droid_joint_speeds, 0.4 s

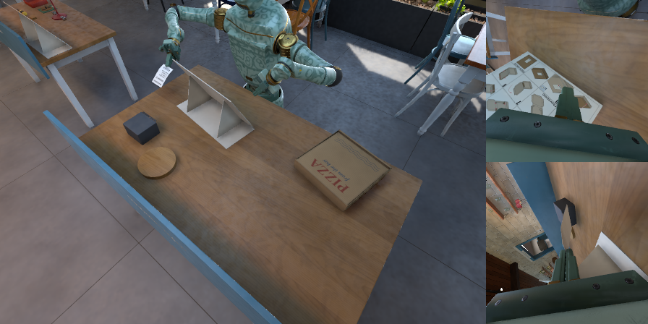R joints 111 69 -90 126 51 -35 -17, 620 -188 167, 79 52 -31, -35 -2 -94, 0. L joints 88 80 -49 116 149 -99 71, 479 295 147, 14 -56 -81, 0 82 -57, 0. Torso joints 147. Base. Camera 1284 886 924, -46 -38 -80, -64 76 0

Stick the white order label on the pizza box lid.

[0.00, 0.00, 0.00, 0.01, 0.00, -0.01, 0.01, 1.00, 0.00, 0.01, 0.00, 0.01, 0.01, 0.01, -0.01, 1.00, 0.000, -0.055, 0.012, -0.001]
